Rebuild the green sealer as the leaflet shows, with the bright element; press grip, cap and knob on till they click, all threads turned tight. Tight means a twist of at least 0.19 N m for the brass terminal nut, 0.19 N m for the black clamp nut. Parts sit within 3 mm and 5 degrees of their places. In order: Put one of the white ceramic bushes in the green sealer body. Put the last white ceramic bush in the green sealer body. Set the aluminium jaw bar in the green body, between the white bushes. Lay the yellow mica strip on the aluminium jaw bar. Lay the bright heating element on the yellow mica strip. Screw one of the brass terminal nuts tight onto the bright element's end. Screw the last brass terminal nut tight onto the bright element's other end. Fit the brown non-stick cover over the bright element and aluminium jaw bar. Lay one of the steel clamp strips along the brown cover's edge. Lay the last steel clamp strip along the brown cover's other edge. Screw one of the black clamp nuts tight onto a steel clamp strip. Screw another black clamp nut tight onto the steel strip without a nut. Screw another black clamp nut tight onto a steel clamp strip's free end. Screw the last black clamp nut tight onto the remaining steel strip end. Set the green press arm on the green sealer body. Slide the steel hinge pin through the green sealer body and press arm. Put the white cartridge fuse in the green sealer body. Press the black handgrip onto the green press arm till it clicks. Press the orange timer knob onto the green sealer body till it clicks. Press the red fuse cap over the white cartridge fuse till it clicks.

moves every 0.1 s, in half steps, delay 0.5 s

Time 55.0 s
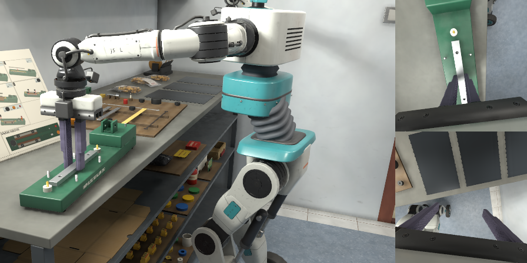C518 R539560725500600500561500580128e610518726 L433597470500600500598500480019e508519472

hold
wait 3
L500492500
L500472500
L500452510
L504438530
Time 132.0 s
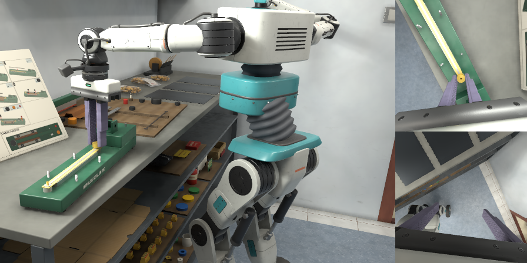C518 R576560727500600500580500559128e645518708 L440592501501600499414501552023e512518483

L500500500500606500500
L500500500500606500500e500502500
L500500500500604498500
L500500500500604498500e498504500
Re502502500 L500500500500606500500
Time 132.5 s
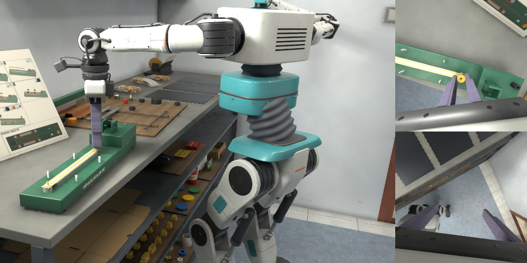C518 R576560727500600500580500559128e645518708 L440593501500600500489500599023e512518483

L500500500502606500500e502506500
L500500500502606500500
L500500500500600500500
L500500500500576500500
L500500500500552500500e498506498
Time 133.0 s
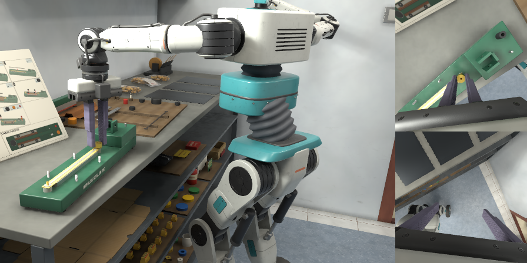C518 R576560727500600500580500559128e644518708 L440593501501600499570500571023e512519483

Re500500500 L500500500500486500500
Le500496500
Re500508500
Le500486502
Re500504500
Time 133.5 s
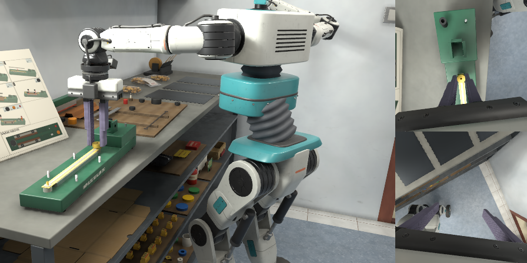C518 R576560727500600500580500559128e644519709 L440593501500600499598500480023e512519483

Le500496500
hold
L500500500500514500500
L500500500500556500500
L500500500500596500500e500502500
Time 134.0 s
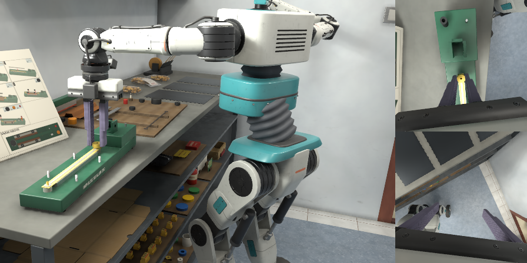C518 R576560727500600500580500560128e644519709 L440593501500600499599500486023e512519483

L500500500500610500500
L500500500500598500500e498504500
L500500500500558498500
hold
hold
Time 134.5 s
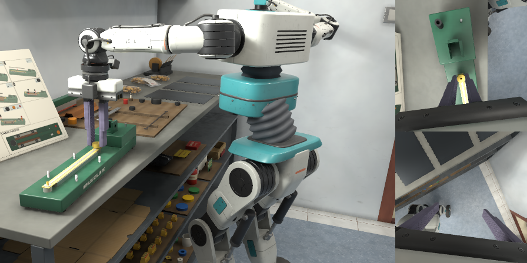C518 R576560727500600500580500560128e644519708 L440593501500600499595500470023e512519483

L500500500500500500511
hold
hold
hold
hold
